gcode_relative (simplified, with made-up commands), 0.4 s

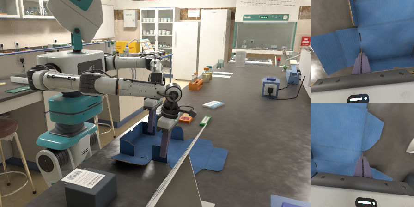R 606 -197 41, -14 0 -99, 0 -100 0, 2. L 453 29 35, -11 0 -99, 0 -100 0, 2. Base. Camera 938 -1097 544, -36 89 -29, 93 38 0

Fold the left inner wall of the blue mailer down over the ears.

T1 G91 G1 X-9.6 Y-0.5 Z10.1 A-0.2 B-12.3 C-0.2 S0.0
T2 G91 G1 X0.0 Y0.0 Z0.0 A0.0 B0.0 C0.0 S0.0
